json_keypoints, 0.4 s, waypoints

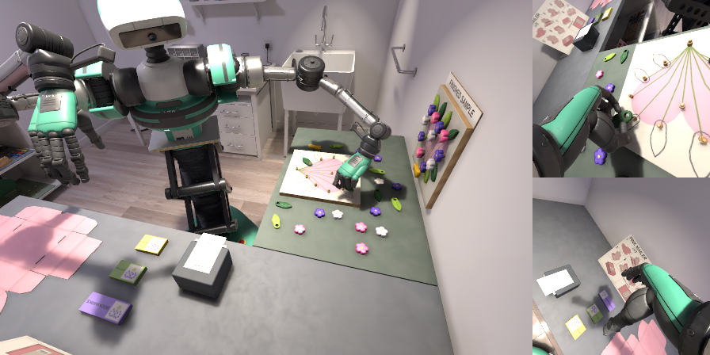R 488 -96 390, 0 0 -100, 100 0 0, 96, tips 15 -12 123, 21 106 124, 4 106 125, -13 107 122, -28 104 102. L 369 563 50, -2 8 -100, -29 96 8, 11, tips 17 -28 107, 18 -64 108, 6 -45 63, -10 -43 56, -22 -42 51. Base. Camera 961 198 667, -75 10 -65, 19 98 -7
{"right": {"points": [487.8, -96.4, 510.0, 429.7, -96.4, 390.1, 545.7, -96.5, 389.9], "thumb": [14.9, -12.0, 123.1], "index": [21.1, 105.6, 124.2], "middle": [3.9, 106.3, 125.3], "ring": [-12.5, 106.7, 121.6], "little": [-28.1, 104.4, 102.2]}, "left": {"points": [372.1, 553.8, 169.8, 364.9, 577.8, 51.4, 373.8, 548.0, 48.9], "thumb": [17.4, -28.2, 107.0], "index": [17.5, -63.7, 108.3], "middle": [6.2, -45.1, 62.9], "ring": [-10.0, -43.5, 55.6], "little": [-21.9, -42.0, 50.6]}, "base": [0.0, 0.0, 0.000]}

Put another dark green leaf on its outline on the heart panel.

{"right": {"points": [487.5, -96.6, 510.1, 429.3, -96.6, 390.2, 545.3, -96.6, 390.1]}, "left": {"points": [371.4, 554.0, 161.8, 366.1, 573.1, 43.1, 371.8, 554.0, 41.4], "thumb": [17.2, -33.5, 104.2], "index": [18.8, -55.9, 104.9], "middle": [6.2, -44.4, 62.5], "ring": [-10.1, -43.7, 55.4], "little": [-21.6, -42.0, 50.6]}, "base": [0.0, -0.1, -0.001]}
